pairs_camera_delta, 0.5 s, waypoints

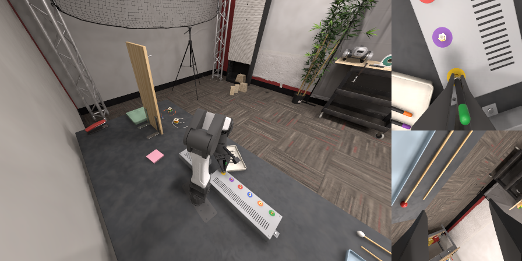R 600 390 281, 59 22 78, -15 -91 38, 75. L 141 201 686, 6 92 38, -98 13 -17, 8. Camera 656, 0 -77 -64

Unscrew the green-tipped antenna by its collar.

R: rotation rx=+0.0 ry=+0.1 rz=+0.1 | L: position x=+1 y=+0 z=-1 rotation rx=-0.2 ry=+0.1 rz=-0.4 grip=+16
